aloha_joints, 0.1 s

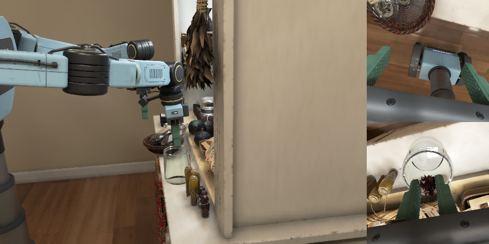R joints 82 -1 -96 53 -96 78 -125, 545 19 108, 6 1 -100, 0 100 1, 22. L joints 66 41 -66 101 74 -101 -125, 456 206 157, -1 0 -100, 0 -100 0, 102. Torso joints 359. Camera 460 -959 485, 11 95 -31, 99 -12 -4
[1.155, 0.714, -1.160, 1.761, 1.288, -1.757, -2.182, 0.93, 1.431, -0.014, -1.680, 0.930, -1.670, 1.360, -2.179, 0.20, 0.359]

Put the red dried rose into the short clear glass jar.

[1.155, 0.713, -1.160, 1.760, 1.288, -1.757, -2.182, 0.93, 1.426, -0.013, -1.683, 0.931, -1.674, 1.353, -2.176, 0.18, 0.359]
